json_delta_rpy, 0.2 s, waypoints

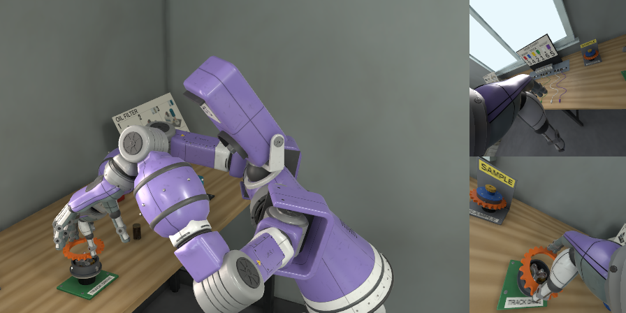R 577 -119 121, 1 -1 -100, 61 -79 1, 93, tips 14 -6 124, 24 102 125, 6 103 126, -10 43 56. L 463 309 380, 0 0 -100, -100 0 0, 96, tips 15 12 123, 21 -106 124, 4 -106 125, -13 -107 122. Base. Camera 267 1314 933, -7 -93 -36, -100 7 1

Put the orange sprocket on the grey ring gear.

{"right": {"position": {"x": -2.0, "y": 0.8, "z": -29.7}, "rotation": {"roll": 0.0, "pitch": 0.1, "yaw": 0.0}, "grip": 0.82, "thumb": {"thumb_x": 1.1, "thumb_y": 19.8, "thumb_z": 2.3}, "index": {"index_x": 0.9, "index_y": -11.6, "index_z": 2.8}, "middle": {"middle_x": -1.7, "middle_y": -8.8, "middle_z": 0.8}, "ring": {"ring_x": 0.0, "ring_y": -0.9, "ring_z": 0.0}}, "left": {"position": {"x": 0.1, "y": 0.3, "z": 0.0}, "rotation": {"roll": 0.1, "pitch": 0.1, "yaw": 0.0}}, "base": {"forward": -0.3, "left": -0.6, "turn_left": 0.0}}
